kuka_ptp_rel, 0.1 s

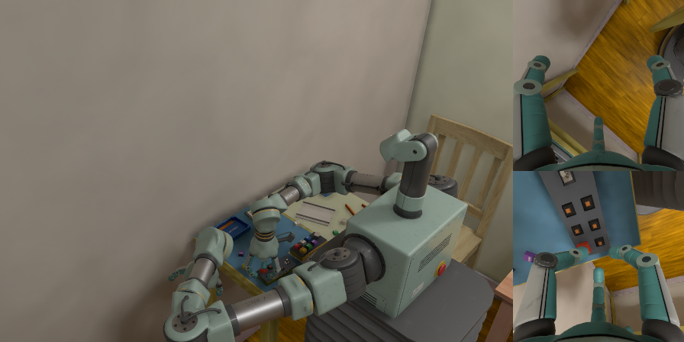R joints 75 -3 -88 95 -143 115 112, 391 112 47, 0 0 -100, -61 79 0, 35, tips 0 -25 145, 22 13 146, -22 13 146. L joints 70 73 -74 131 -149 107 -87, 418 368 105, 30 12 -95, -32 -92 -21, 142, tips 0 82 147, 71 -41 147, -71 -41 147. Torso joints 345. Base. Camera -406 955 1211, 58 -59 -56, -70 -72 2

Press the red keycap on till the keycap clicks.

R: PTP_REL {A1 -0.46, A2 -0.08, A3 -0.27, A4 -0.42, A5 -0.22, A6 -0.42, A7 -0.05}
R: GRIP(36.4)
L: PTP_REL {A1 -0.03, A2 -0.02, A3 0.00, A4 -0.18, A5 0.08, A6 -0.12, A7 -0.09}
